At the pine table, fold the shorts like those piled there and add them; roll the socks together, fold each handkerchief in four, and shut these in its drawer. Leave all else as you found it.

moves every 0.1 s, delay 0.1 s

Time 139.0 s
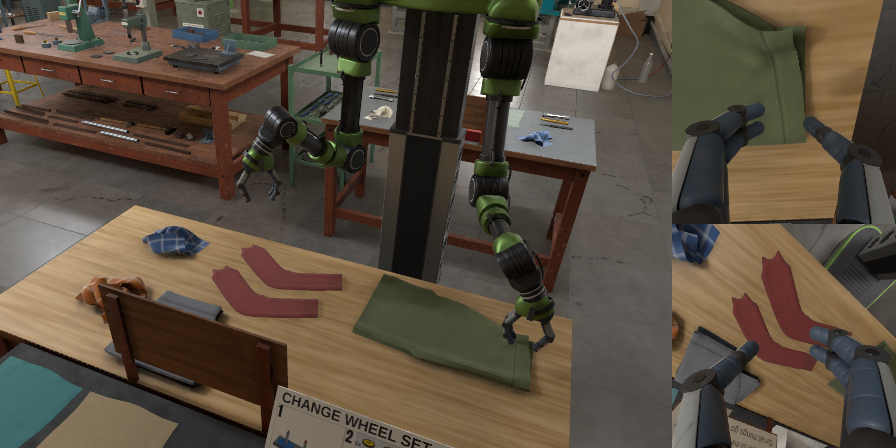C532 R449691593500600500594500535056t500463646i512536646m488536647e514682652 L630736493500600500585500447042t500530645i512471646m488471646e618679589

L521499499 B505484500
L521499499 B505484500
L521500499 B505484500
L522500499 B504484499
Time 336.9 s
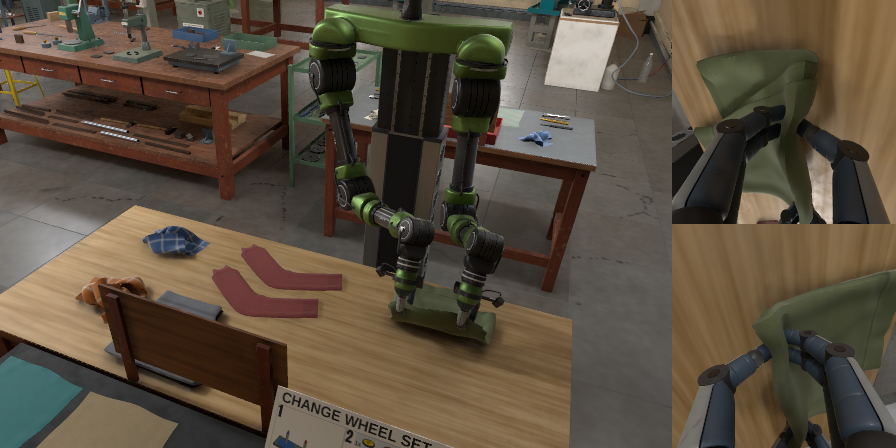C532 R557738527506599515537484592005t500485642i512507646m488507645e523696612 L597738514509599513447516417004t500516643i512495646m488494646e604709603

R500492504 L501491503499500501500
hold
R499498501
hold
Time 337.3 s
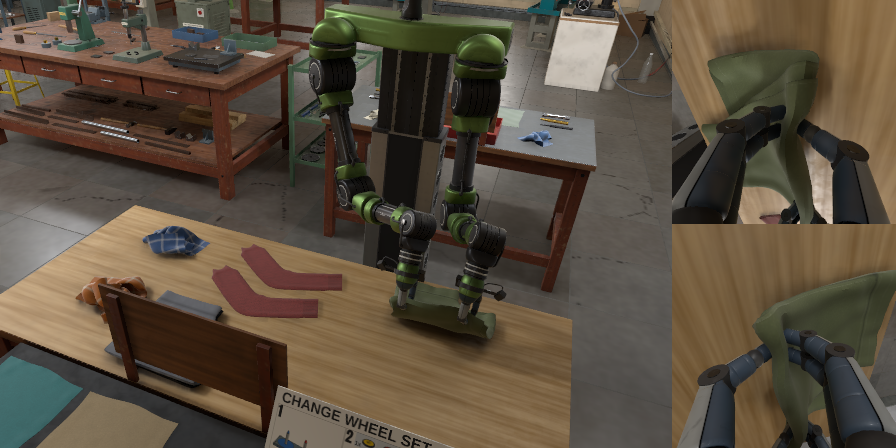C532 R557736527506599514537485592005t500485642i512507646m488507645e523696612 L598736515508599512447515417004t500516643i512496646m488494646e604709603

hold
R499496502499501500500 L500496501
R500492503498501501500 L500491501498500501500
R500486504497501501500 L500485502497500502500
R501481505496501502500 L500480503496501502500
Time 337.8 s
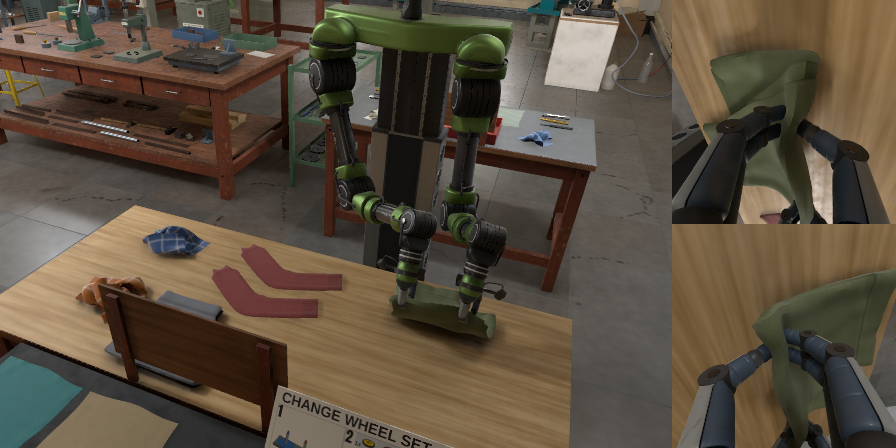C532 R557734528505599512537487592005t500485642i512506646m488507645e524696613 L598734515508599511447514417004t500516643i512496646m488494646e604709603

R501475506495501502500 L500474503495501503500
R501471506494501502500 L500469503494501503500
R501468506493501502500 L500466502493501504500
R501466505493502503500 L500466502493501504500
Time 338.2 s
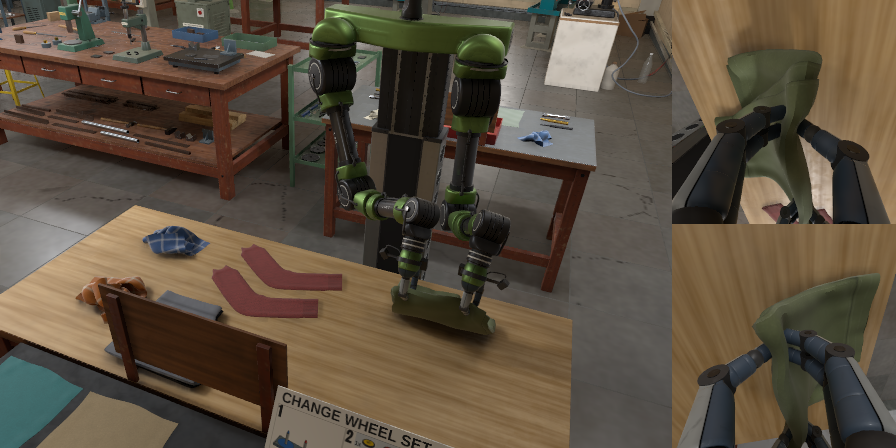C532 R558726529503600506538493592005t500485642i512506646m488506645e525697614 L598725515504600505445507417004t500516643i512496646m488494646e605709604

R501466504493502503500 L500465502493501504500
R500465503493502503500 L500465502493502503500
R500466503493501503500 L501465503493502503500
R500466502493501503500 L500466502493502503500
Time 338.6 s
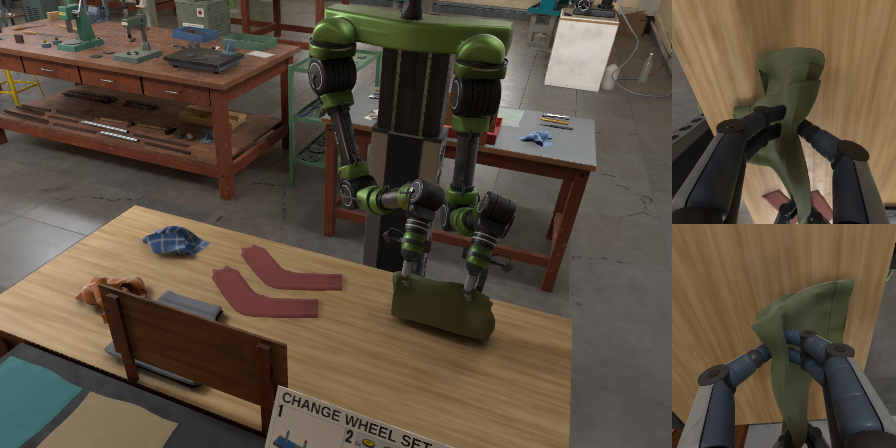C532 R558714530500600498541502591005t500485642i512506646m488506645e527696614 L598714515500600497444497417004t500516643i512496646m488494646e605709602

R499466502493501503500 L499466501493501503500
R499466500493502503500 L499465499493502503500
R498466499493502503500 L498465497493502503500
R497466497493502502500 L497467495494502503500
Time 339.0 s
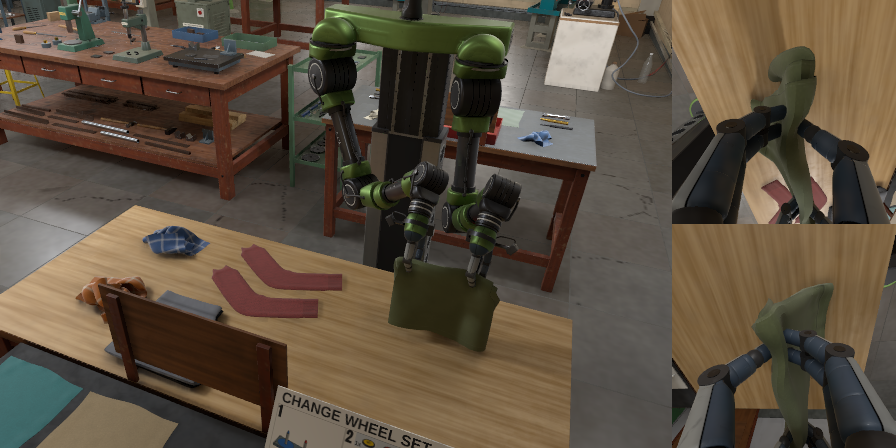C532 R558702529496599489542512590004t500485642i512506645m488506645e529695613 L598702515496599488442488419004t500516643i512496646m488494646e606708598

R496467496493502502500 L496468492494502502500
R496468495493502502500 L495469492494502502500
R496471494494502502500 L495471492494502502500
R497475495495502502500 L496475493495501502500
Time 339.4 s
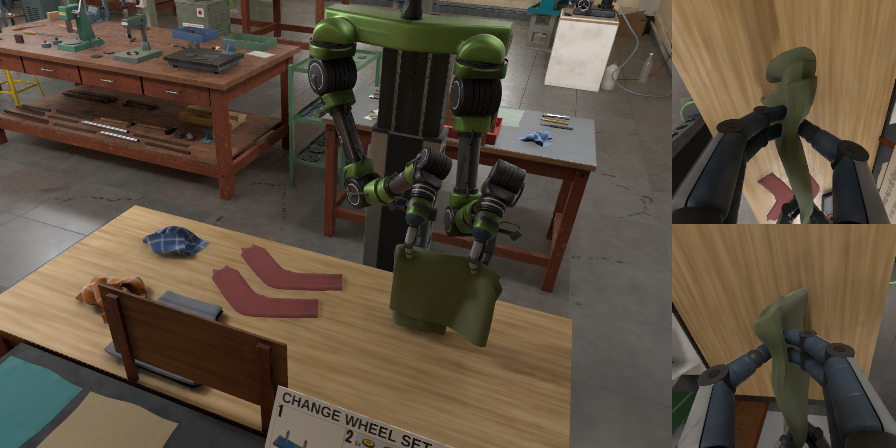C532 R557691527493598481543520588004t500485642i512506645m488506645e532692610 L596691512493598481441481422004t500516643i512496646m488494646e607706590

R497481496 L497481494496501502500
R498486498497501501500 L498486496
R498492500
L499496500499500500500
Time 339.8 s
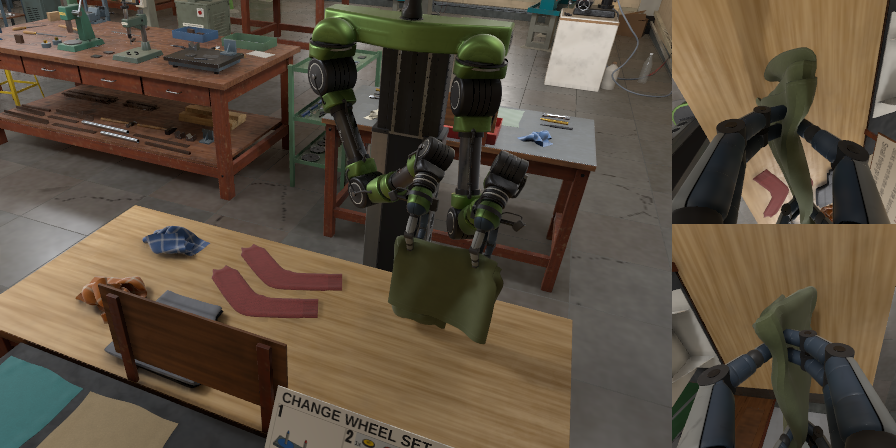C532 R556685525491597478544524586004t500485642i512506645m488506645e533691609 L595685509491597477440476423004t500516643i512496646m488494646e607705586

L499498501
hold
hold
hold
